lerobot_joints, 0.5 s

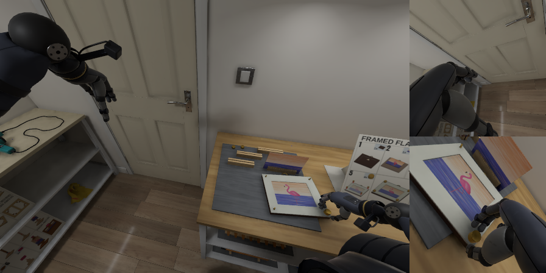R joints -57 40 47 102 82 -44 -36, 239 -579 47, -1 0 -100, 100 0 -1, 31, tips 15 24 124, 24 69 125, 6 70 126, -10 40 65, -22 39 58. L joints 92 32 -63 93 61 -97 51, 609 142 441, 0 0 -100, -100 0 0, 96, tips 15 12 123, 21 -106 124, 4 -106 125, -13 -107 122, -28 -104 102. Torso joints 768. Base. Camera 131 -24 686, 72 -21 -66, -28 -96 0
{"right_j1.pos": -57.4, "right_j2.pos": 40.4, "right_j3.pos": 46.6, "right_j4.pos": 101.6, "right_j5.pos": 81.9, "right_j6.pos": -44.5, "right_j7.pos": -35.6, "right_grip.pos": 32, "right_thumb_x.pos": 15.1, "right_thumb_y.pos": 23.8, "right_thumb_z.pos": 124.1, "right_index_x.pos": 24.1, "right_index_y.pos": 69.4, "right_index_z.pos": 125.4, "right_middle_x.pos": 6.4, "right_middle_y.pos": 69.5, "right_middle_z.pos": 125.7, "right_ring_x.pos": -10.1, "right_ring_y.pos": 40.3, "right_ring_z.pos": 64.5, "right_little_x.pos": -21.6, "right_little_y.pos": 38.8, "right_little_z.pos": 58.5, "left_j1.pos": 92.1, "left_j2.pos": 32.4, "left_j3.pos": -62.5, "left_j4.pos": 92.7, "left_j5.pos": 61.1, "left_j6.pos": -97.5, "left_j7.pos": 51.5, "left_grip.pos": 100, "left_thumb_x.pos": 15.1, "left_thumb_y.pos": 12.0, "left_thumb_z.pos": 123.1, "left_index_x.pos": 21.1, "left_index_y.pos": -105.7, "left_index_z.pos": 124.2, "left_middle_x.pos": 4.0, "left_middle_y.pos": -106.2, "left_middle_z.pos": 125.3, "left_ring_x.pos": -12.5, "left_ring_y.pos": -106.9, "left_ring_z.pos": 121.5, "left_little_x.pos": -28.1, "left_little_y.pos": -104.4, "left_little_z.pos": 102.2, "t1.pos": 767.7, "forward.pos": 0.0, "left.pos": 0.0, "turn_left.pos": 0.0}

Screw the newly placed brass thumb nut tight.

{"right_j1.pos": -44.0, "right_j2.pos": 52.5, "right_j3.pos": 40.9, "right_j4.pos": 80.6, "right_j5.pos": 103.1, "right_j6.pos": -78.1, "right_j7.pos": -95.9, "right_grip.pos": 32, "right_thumb_x.pos": 15.3, "right_thumb_y.pos": 23.9, "right_thumb_z.pos": 124.1, "right_index_x.pos": 24.1, "right_index_y.pos": 69.7, "right_index_z.pos": 125.2, "right_middle_x.pos": 6.5, "right_middle_y.pos": 69.4, "right_middle_z.pos": 125.7, "right_ring_x.pos": -10.1, "right_ring_y.pos": 40.3, "right_ring_z.pos": 66.3, "right_little_x.pos": -21.4, "right_little_y.pos": 38.9, "right_little_z.pos": 59.0, "left_j1.pos": 92.1, "left_j2.pos": 32.4, "left_j3.pos": -62.5, "left_j4.pos": 92.7, "left_j5.pos": 61.1, "left_j6.pos": -97.5, "left_j7.pos": 51.4, "left_grip.pos": 100, "left_thumb_x.pos": 15.1, "left_thumb_y.pos": 12.0, "left_thumb_z.pos": 123.1, "left_index_x.pos": 21.1, "left_index_y.pos": -105.7, "left_index_z.pos": 124.2, "left_middle_x.pos": 4.0, "left_middle_y.pos": -106.2, "left_middle_z.pos": 125.3, "left_ring_x.pos": -12.5, "left_ring_y.pos": -106.9, "left_ring_z.pos": 121.5, "left_little_x.pos": -28.1, "left_little_y.pos": -104.4, "left_little_z.pos": 102.2, "t1.pos": 767.1, "forward.pos": 0.1, "left.pos": 0.0, "turn_left.pos": 0.0}
